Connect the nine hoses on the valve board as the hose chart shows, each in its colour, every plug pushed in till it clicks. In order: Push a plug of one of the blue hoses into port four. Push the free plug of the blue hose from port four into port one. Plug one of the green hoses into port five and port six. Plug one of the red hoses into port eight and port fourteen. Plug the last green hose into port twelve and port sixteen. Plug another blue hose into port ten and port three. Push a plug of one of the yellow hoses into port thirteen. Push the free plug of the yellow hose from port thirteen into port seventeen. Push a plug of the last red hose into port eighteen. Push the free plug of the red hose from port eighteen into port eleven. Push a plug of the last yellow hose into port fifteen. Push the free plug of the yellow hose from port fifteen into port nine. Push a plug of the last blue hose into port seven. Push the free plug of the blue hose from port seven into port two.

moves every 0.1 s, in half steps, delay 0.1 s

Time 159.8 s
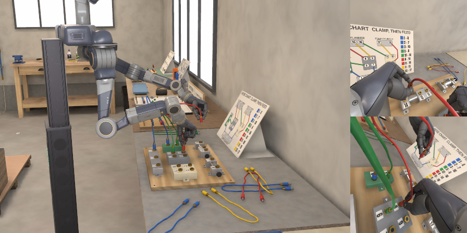C514 R509642689494600504566501576000t516538624i517556626m507543570r491540562l479540556e425613653 L532622729503568427400499496002t512465624i516442626m506454562r489457555l478458550e439573807

R496520498m500500497r500500497l500500498
R498526497
R498530494m500500497r500501497l500501498
R498532494
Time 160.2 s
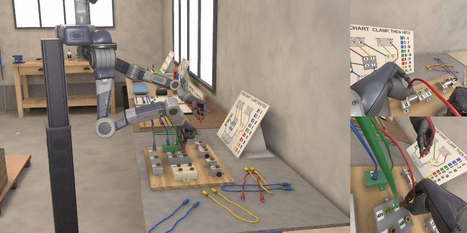C514 R509643689495600505566500575000t515538624i517556626m507543567r491540559l479540554e424613654 L532621729503568427400500496002t512465624i516442626m506454562r489457555l478458550e439573807

R500532493498500501500m500500497r499501498l500501498
R500532493
Rt500509498i500491498m500501499r499502500
R501532492m500501501r500501501l500500501
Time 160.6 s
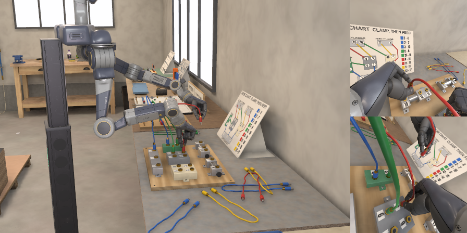C514 R508645690496600505566499576000t515538624i517555625m507544564r490541557l478541552e423613655 L531621729503568427400500496002t512465624i516442626m506454562r489457555l478458550e439573807

hold
Rm500500503r500500502l501499502
R500530490t501507498i501494498m500500502l500500501
R501514494t500503499i500498499m500500499r500500499l500500499
R500498500t500499500i500501500
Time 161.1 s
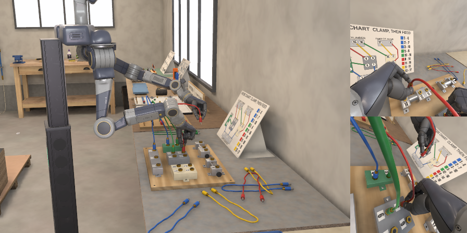C514 R508644690496600505565499576000t515537625i517555626m507544566r490542559l478541554e423613655 L531621729503568427400500496002t512465624i516442626m506454562r489457555l478458550e439573807

R500492500t500498500i500502500
R500488497t500497500i500504500
R506478491t500497500i500504500
R511468487t500491499i499511499m500498503r500500502l501499502
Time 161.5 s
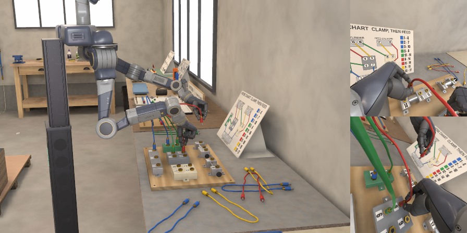C514 R509643689494600504566501575003t515534625i517558626m507544564r490542557l478541552e424613653 L532622729502568427400499496002t512465624i516442626m506454562r489457555l478458550e439573807

R515454477t500493499i499509499m500498504r500499506l501498503
R515442469m500500507l501499505e538480447 L497502500
R509446471t500499500i499502500m500501506 L497516500501500502500
R504454475r500500502l500500503 L497532500502500506500
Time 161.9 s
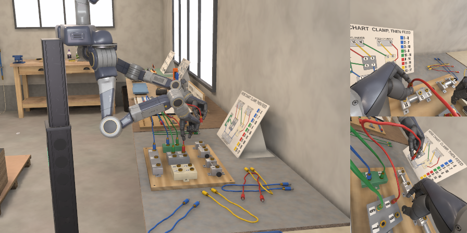C514 R513632684495600504565501576014t515526624i516567625m507543570r490541563l479539556e431610644 L532622729503568427400499496002t512465624i516442626m506454562r489457555l478458550e439573807

R509444471r500500502 L497554500501500512500
R520432463502498499500i500499500m499500502r500500502l500500502 L497570500502500513500e509524461
R536450464r500500502 L497562500503500510500
R545482474500498500500 L497542500t505480493i503518493
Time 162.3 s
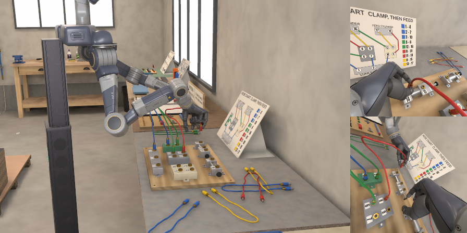C514 R517619676495600504565500576014t515527625i515567625m506543573r490541565l479539559e438605636 L532635729497569428400491496002t512465624i516442626m506454562r489457555l478458550e440578801

R539508486500498500500m500500501 L496520501501500502500t505481494i503516494
R524520495 L497504502
R508514501
hold
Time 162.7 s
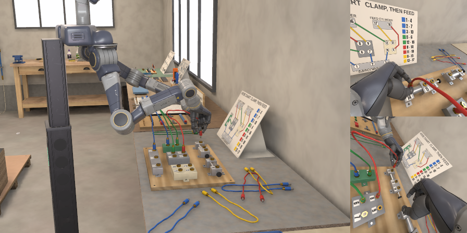C514 R525621674494600504564500577014t515527625i515567625m506543574r490541566l479539559e444601633 L532639729496570429401490496002t512465624i516442626m506454562r489457555l478458550e440580798

hold
hold
hold
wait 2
R496500501
